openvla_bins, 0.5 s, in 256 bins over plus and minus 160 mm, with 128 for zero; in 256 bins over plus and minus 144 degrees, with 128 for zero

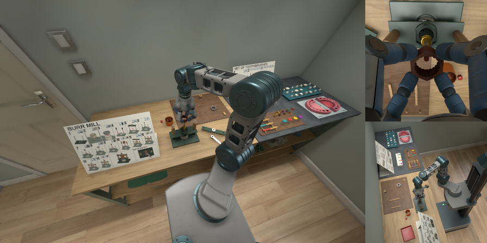R 10 -25 709, 0 64 77, -88 -36 30, 40, tips 0 -29 156, 30 0 157, 0 31 157, -29 0 157. Base. Head -15 50. Camera 1562, 0 -64 -76

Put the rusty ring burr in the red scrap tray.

70 80 152 128 116 113 40 128 128 128 128 128 128 128 128 128 128 128 128 128 128 128 128 128
